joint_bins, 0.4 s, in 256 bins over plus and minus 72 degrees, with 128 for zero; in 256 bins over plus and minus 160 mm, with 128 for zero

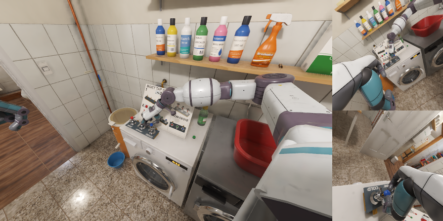R joints 104 69 -97 109 93 -39 -38, 675 -295 99, 22 -9 -97, 37 93 0, 5, tips 23 39 133, 27 73 135, 9 56 78. L joints 86 51 -33 117 98 -93 -8, 581 180 398, 0 0 -100, -35 94 0, 28, tips 24 -24 133, 25 -92 135, 9 -54 93. Torso joints 492. Base. Head -37 37. Camera 178 -52 623, 64 -48 -60, -60 -80 0

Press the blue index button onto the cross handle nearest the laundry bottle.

126 127 128 127 127 130 128 0 128 128 128 128 128 128 128 128 128 128 128 128 128 128 128 128 61 128 128 128 128 128 128 128 128 128 128 128 128 128 128 128
